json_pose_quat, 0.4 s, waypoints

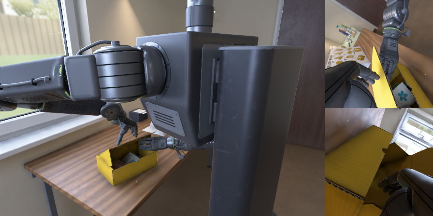R 426 -108 103, 96 -4 -28, 7 99 8, 80, tips 13 -7 104, 18 85 105, 3 85 105, -11 86 102, -24 85 87. L 374 39 206, 27 5 -96, -18 98 0, 79, tips 13 7 104, 18 -85 105, 4 -85 105, -11 -86 102, -23 -84 88. Base. Camera -259 385 552, 73 -62 -29, -65 -76 -1
{"right": {"position": [0.426, -0.108, 0.103], "rotation": [0.599, 0.051, 0.799, 0.014], "gripper": 0.080, "thumb": [0.013, -0.007, 0.104], "index": [0.018, 0.085, 0.105], "middle": [0.003, 0.085, 0.105], "ring": [-0.011, 0.086, 0.102], "little": [-0.024, 0.085, 0.087]}, "left": {"position": [0.374, 0.039, 0.206], "rotation": [0.139, -0.087, 0.986, 0.013], "gripper": 0.079, "thumb": [0.013, 0.007, 0.104], "index": [0.018, -0.085, 0.105], "middle": [0.004, -0.085, 0.105], "ring": [-0.011, -0.086, 0.102], "little": [-0.023, -0.084, 0.088]}, "base": [0.000, 0.000, 0.000]}

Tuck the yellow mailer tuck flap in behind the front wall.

{"right": {"position": [0.384, -0.124, 0.116], "rotation": [0.577, 0.042, 0.816, 0.016], "gripper": 0.081, "index": [0.018, 0.085, 0.106], "little": [-0.024, 0.085, 0.088]}, "left": {"rotation": [0.139, -0.088, 0.986, 0.012], "thumb": [0.013, 0.007, 0.105], "index": [0.018, -0.085, 0.106], "little": [-0.023, -0.085, 0.088]}}
